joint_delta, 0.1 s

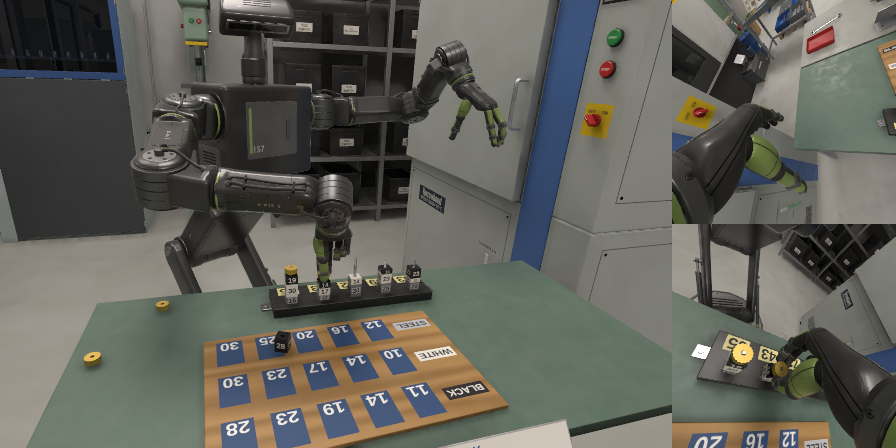R joints 75 36 -83 83 115 -86 -91, 433 -122 84, 0 1 -100, -71 71 0, 21, tips 15 29 125, 24 66 125, 6 64 126, -10 40 66, -21 39 59. L joints 93 65 -62 103 76 -90 35, 502 330 335, 0 0 -100, -100 0 0, 96, tips 15 12 123, 21 -106 124, 4 -106 125, -13 -107 122, -28 -104 102. Torso joints 351. Base. Camera 994 -674 480, -65 68 -34, 71 70 3

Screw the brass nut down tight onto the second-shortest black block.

R503507492508502517522483t501512496i499496498m500495497r500500497l501500497 L498502500503500501502500 T502 B500500500
